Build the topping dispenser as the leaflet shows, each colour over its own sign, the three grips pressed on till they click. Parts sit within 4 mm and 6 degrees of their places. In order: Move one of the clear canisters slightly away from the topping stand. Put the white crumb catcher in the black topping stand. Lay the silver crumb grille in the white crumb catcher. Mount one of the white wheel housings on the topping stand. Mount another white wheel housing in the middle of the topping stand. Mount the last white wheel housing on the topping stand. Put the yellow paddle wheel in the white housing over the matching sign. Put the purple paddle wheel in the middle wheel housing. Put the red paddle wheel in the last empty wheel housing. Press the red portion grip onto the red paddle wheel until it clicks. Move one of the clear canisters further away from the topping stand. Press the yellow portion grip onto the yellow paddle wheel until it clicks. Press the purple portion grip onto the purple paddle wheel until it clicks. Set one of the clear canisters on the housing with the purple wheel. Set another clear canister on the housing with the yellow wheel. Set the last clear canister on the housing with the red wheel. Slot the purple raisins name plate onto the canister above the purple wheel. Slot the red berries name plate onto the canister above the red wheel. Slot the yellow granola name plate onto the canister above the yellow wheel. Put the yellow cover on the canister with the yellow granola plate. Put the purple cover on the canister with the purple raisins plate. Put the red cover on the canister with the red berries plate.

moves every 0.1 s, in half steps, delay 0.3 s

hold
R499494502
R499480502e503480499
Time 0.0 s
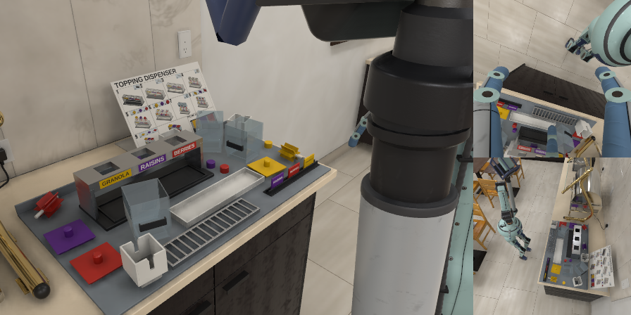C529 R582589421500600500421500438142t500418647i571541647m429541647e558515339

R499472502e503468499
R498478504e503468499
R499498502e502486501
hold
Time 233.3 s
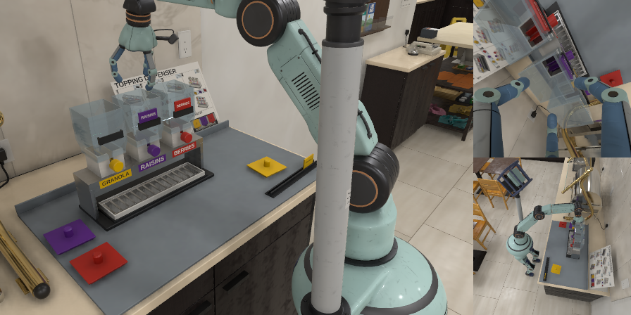C529 R433579503485598514475510404081t500452647i542524647m458524647e515532450

B515519500
B510514500
B506509500
hold
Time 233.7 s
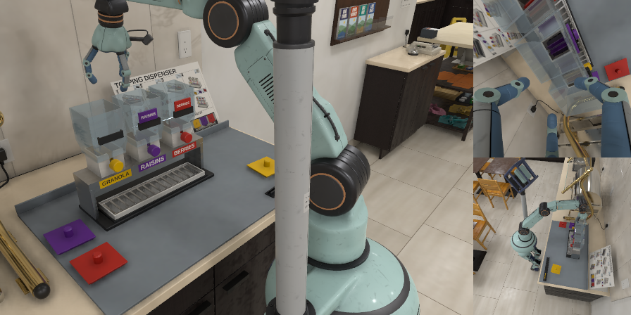C529 R418579500485598514475510404081t500452647i542524647m458524647e500532447

hold
hold
hold
hold
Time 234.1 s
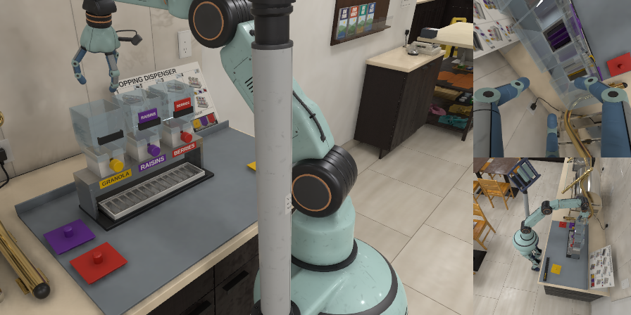C529 R413579499485598514475510404081t500452647i542524647m458524647e495532446

hold
hold
hold
R506474501499508502500
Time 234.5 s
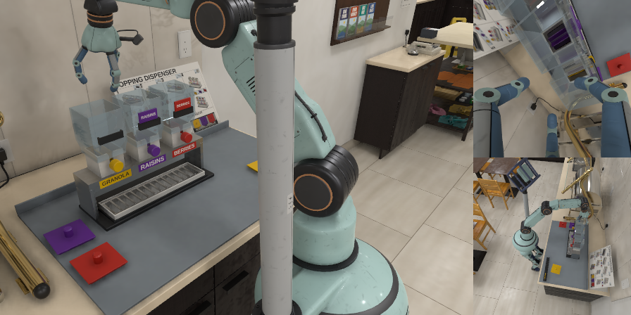C529 R413579500485598514475510404081t500452647i542524647m458524647e495532446

R514452503498518504500
R540458509495526504500
R568478517495534504500
R596500522495546506500
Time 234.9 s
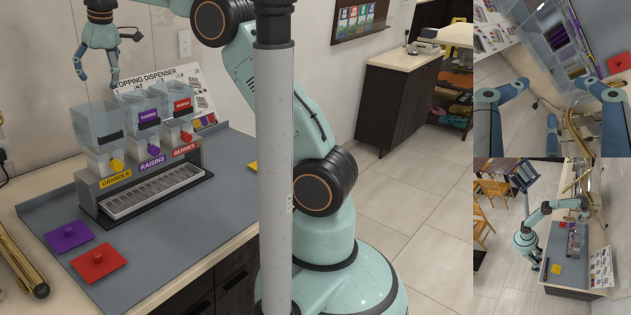C529 R414575500485598514470509405081t500452647i542524647m458524647e495532446

R613520524491556509500
R619532527490564511500
R615538525490570511500
R611544525490574511500
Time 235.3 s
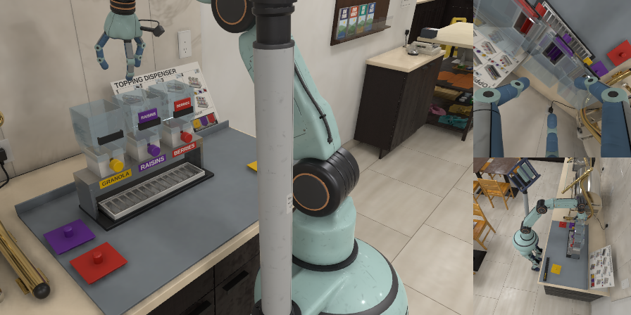C529 R430572504484598515443503418081t500452647i542524647m458524647e506524444

R607546523487574512500
R603546523487574512500
R598544523487574512500
R595546521487576512500
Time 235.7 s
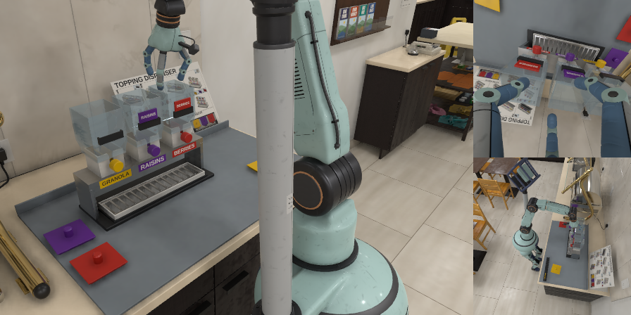C529 R455581509483597515410491458081t500452647i542524647m458524647e523516437

R592546522489576512500
R588546520489574512500
R588546520487574512500
R587546519486574513500
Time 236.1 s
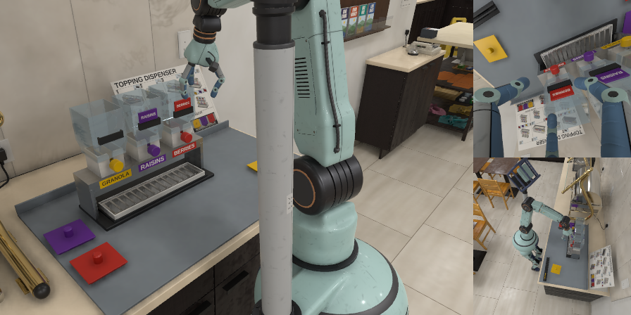C529 R476592514482597516403480515081t500452647i542524647m458524647e532513432

R587546519486574513500
R587548519486574513500
R587550519486574513500
R588552520486576513500
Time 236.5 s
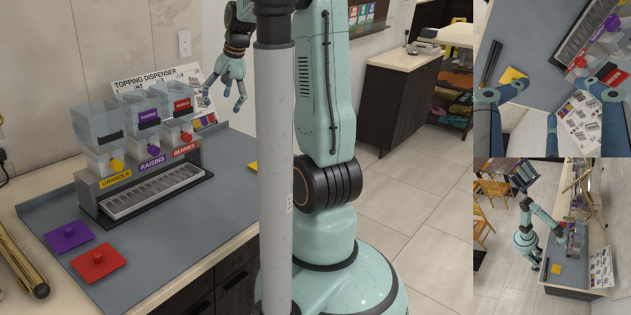C529 R495602518481597517429474566081t500452647i542524647m458524647e535512431

R587552519487574512500
R588552520486572513500
R590556521486574513500
R592558522486574513500
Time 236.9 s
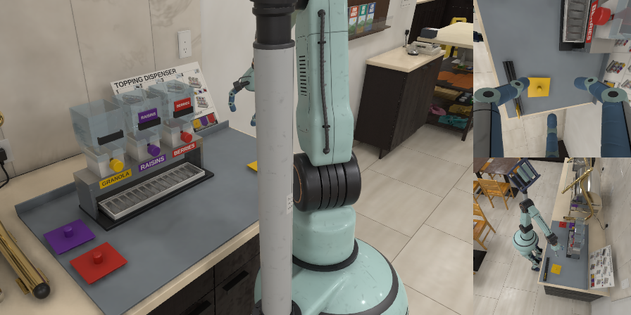C529 R514613523480596518479478595081t500452647i542524647m458524647e537513435

R595562521486574515500
R596564522486572515500
R598566523486570513500
R599570526487568512500
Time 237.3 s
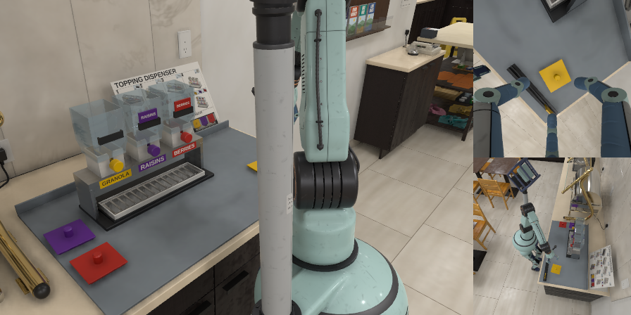C529 R534625527479596519535490593081t500452647i542524647m458524647e541515444

R597574525487564512500
R591574524487556512500
R583572522491546509500
R560562519495534506500
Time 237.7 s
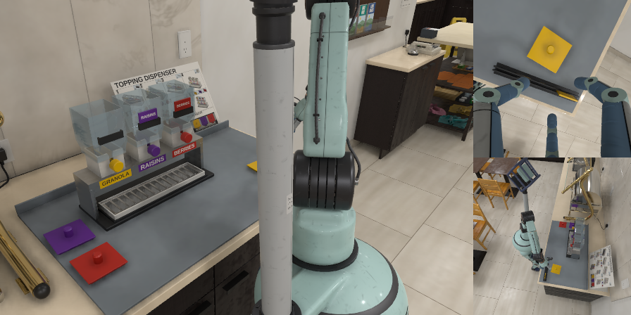C529 R556640533478596520578505563081t500452647i542524647m458524647e549521458

R536548514496522503500
R514528507497510501500
R505510503
hold
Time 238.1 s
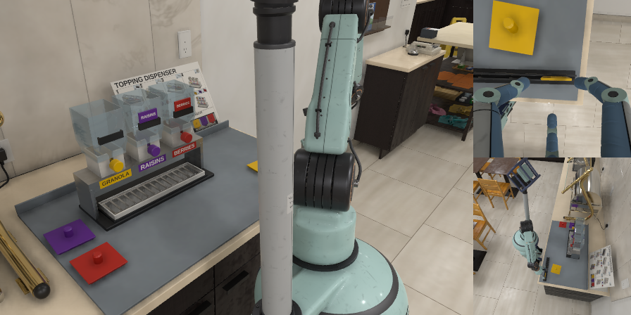C529 R571654537477595520592515535081t500452647i542524647m458524647e560530471

hold
hold
R495512502503498499500
R492524503503496499500
R492528503
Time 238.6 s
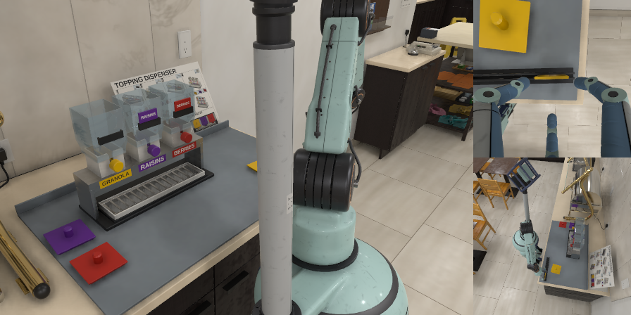C529 R573657538477595520593515532081t500452647i542524647m458524647e562533473

R493526505
hold
R497504501
hold
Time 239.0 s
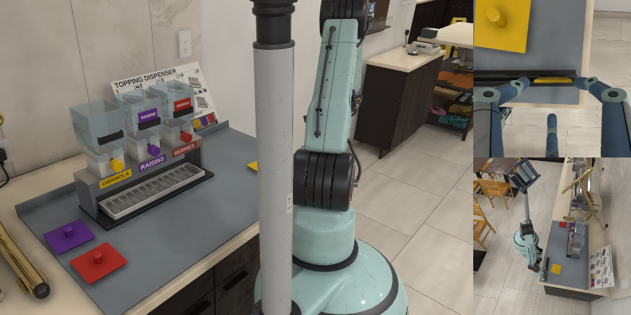C529 R571661538477595520593515534081t500452647i542524647m458524647e562535475

hold
Rt500506500i495497500m505497500
Rt500512500i489494500m510494500
Rm510494500
Rt500503499i495498499m505497499
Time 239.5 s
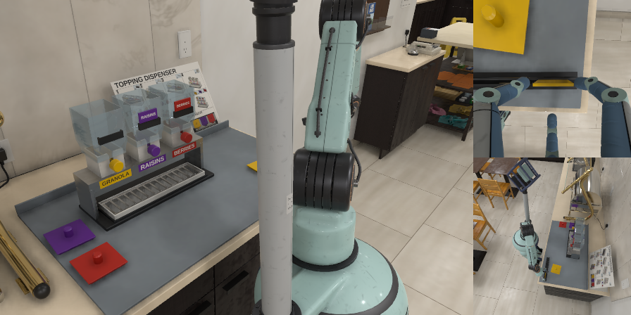C529 R571663539477595521593515534081t500452647i542524647m458524647e562536477

Rt500506498i491493497m508496497
Rt500512496i485489495m512493495
Rt500513497i485489495m512493496
Rt500516497i483486495m511494497
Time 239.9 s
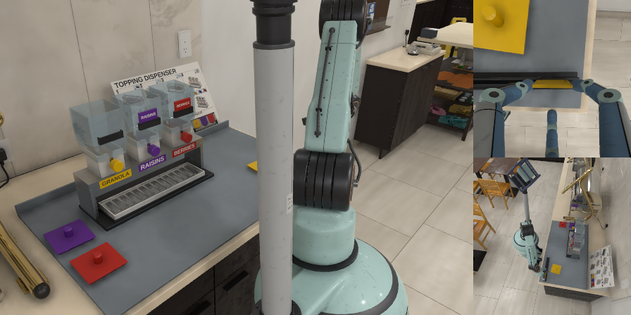C529 R571663539477595521593515534065t500459647i536522647m467519647e562536477

hold
Ri485484495
Ri486483495m501499500
R502496501t500512497i488484496m498501501
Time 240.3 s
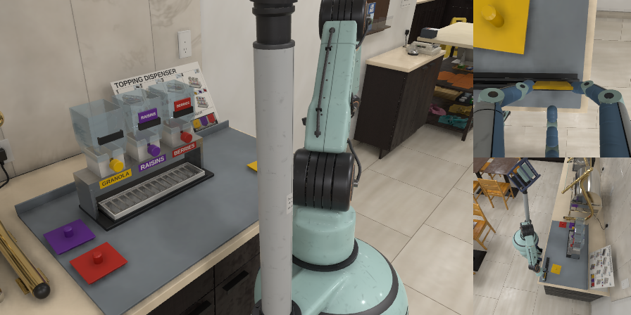C529 R571663539477595521593515534052t500461646i533523646m480512642e562536477

R502474501t500511497i489484496m497502501
R498450499i490484497m496502502
R485442490t500510498i491484497
R464444482499500502500t500511497i490484496m499500500
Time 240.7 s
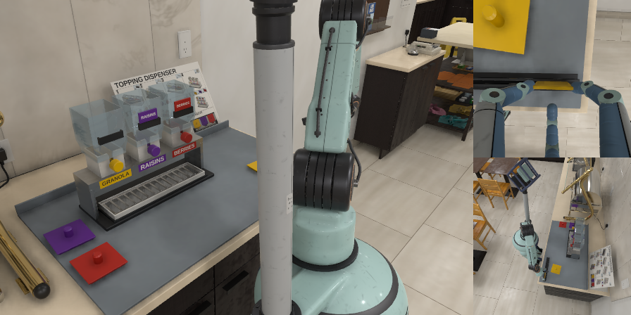C529 R571662539477595521593515534051t500461646i533523646m482510642e562536476

R440444472t500512497i488483495m501499499
R420442459500500504500
R406444452t500513497i486483495m502499499
R402446450500500504500t500514497i486482495
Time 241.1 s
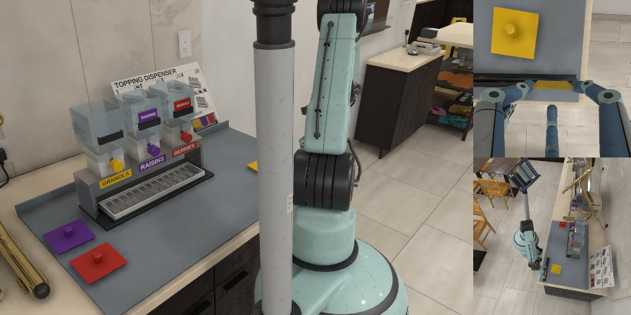C529 R566649536477595521593515534054t500461646i534522646m479512643e555526466

R400448449500500504500m502499500
R398450450499500506500
R398450450499500506500i487482495
R398452450499498506500t500513497i489483495m499501500
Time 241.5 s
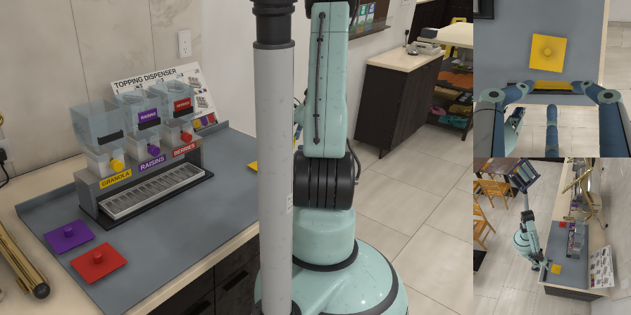C529 R548639527475595521593517534052t500461646i533522646m480511642e547519454

R398454450499498506500t500512497i490483496m498501501
R396454449499500506500i491484496m497502501
R396456449498500508500
R397458452498500508500i490484496m499501500
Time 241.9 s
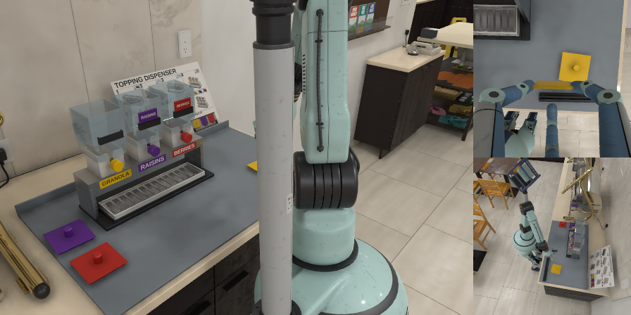C529 R526628516472594521592520534052t500460647i533522646m481511643e540513437

R395458451501500507500t500513497i488483495m501499499
R393456450501498507500t500514497i486482495m503498499
R393458450498498508500t500515496i486481494
R394460453498500508500
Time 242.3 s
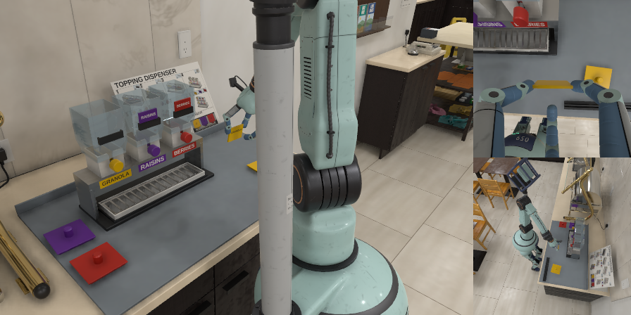C529 R503619505468593521591524534054t500460647i534522647m479512643e539511423

R392462452501500507500i487482495
R390462451501498507500t500514497m499500500
R389464450499498506500
R389464450499500506500t500513497i489483495m498501500
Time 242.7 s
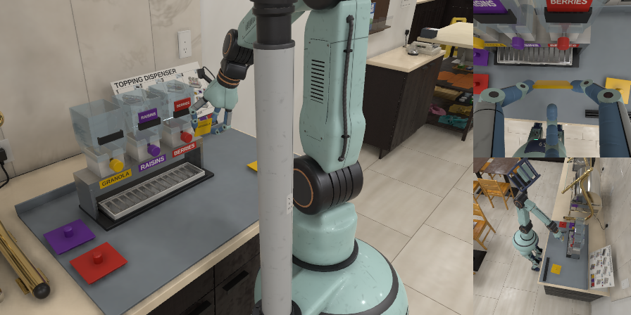C529 R480610494465591521590527534052t500460646i534521646m481511642e542510417

R388468452499500506500
R388472452499498506500
R390476455499498506500i488482495m501500500
R398484462t500515497i486481495m502499500
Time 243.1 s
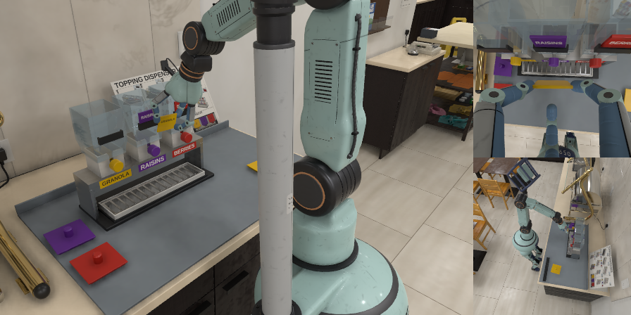C529 R457602483462590522589530534052t500460647i534521646m481511642e541510419

R421498473498500504500t500515496i486481494
R445508485
R471506494t500514497i487482495
R489502499m499501500
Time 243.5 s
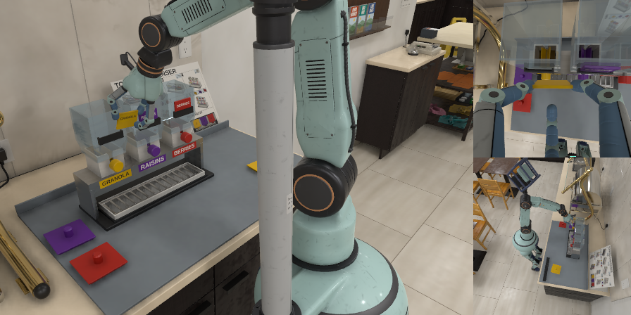C529 R434596474459589521588532534053t500460647i535521647m481511642e532512424

hold
Rt500513497i488483496m498501501
Rm498501501
Rt500512497
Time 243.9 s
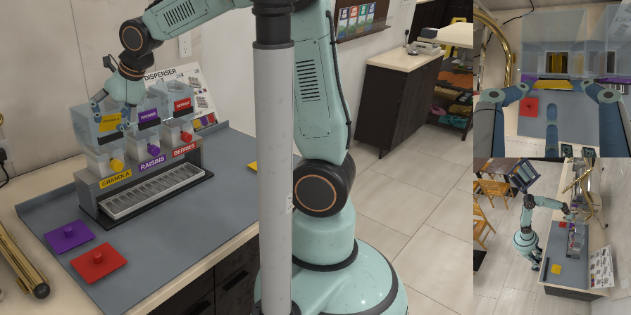C529 R426597472458588521588534534052t500460647i535521647m482510642e527513426

Ri488484495
hold
R500500500501500503500
R497504501502502505500t500513497i487483495m501500499
R495508502504506506500
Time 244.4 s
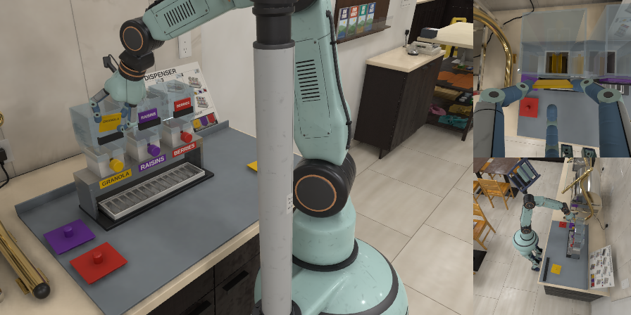C529 R426597472458588521588534534054t500460647i536521647m479512643e527513426

R496510500501506503500
R497510501498502499500t500514497i486483495m501499500
R498508504495502493500m501499500
R497506505493504487500i486482494
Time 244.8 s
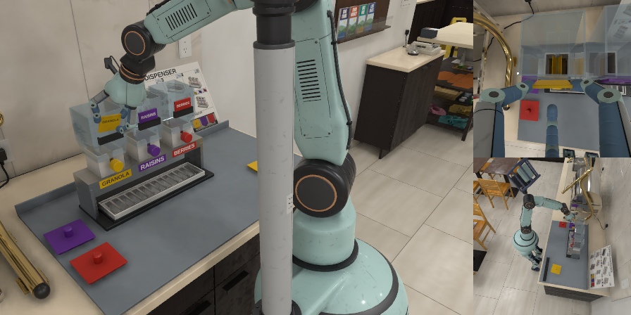C529 R425598472456587523587536532053t500460647i535521647m480512642e527513425

R492506503496502482500
R491508500501500480500i487483495
R492508498504500479500t500513497m499501500
R493508496503500481500i488484495
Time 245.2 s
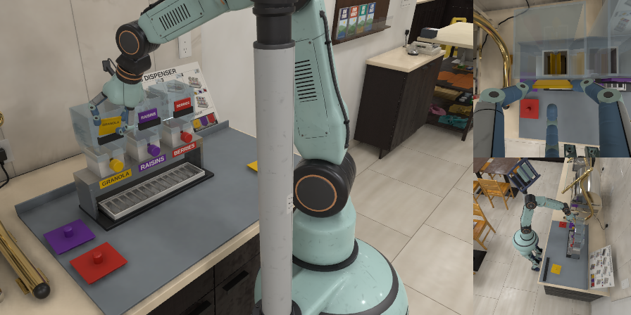C529 R425600473462590521590531529052t500460647i535521647m481511642e524514427

R495506497502500487500
Ri487483495
Rt500514497i486483495m501499500
Ri485482494
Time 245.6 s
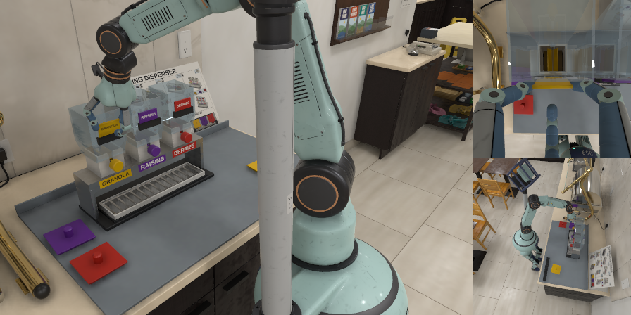C529 R424602472475594522594518530053t500460647i535521647m481511642e517516429

Rt500512497i486488496
Rt500504499i495494499m500501500
R501500498t500499500i501500500m498501500
R502500496t500497500i503501500m496502500
R505500496t500495500i505502500m495503501
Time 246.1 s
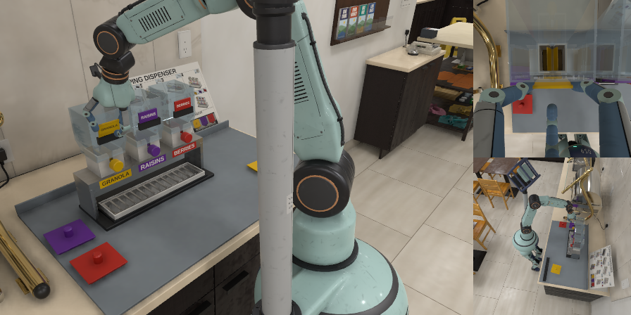C529 R424602472476595522594517530052t500460647i535521647m481511642e516516429

R505500496t500490500i509504500m483510503
R505500496t500492500i507503500m482510504
R504500497t500497500i502501500m484509503
hold
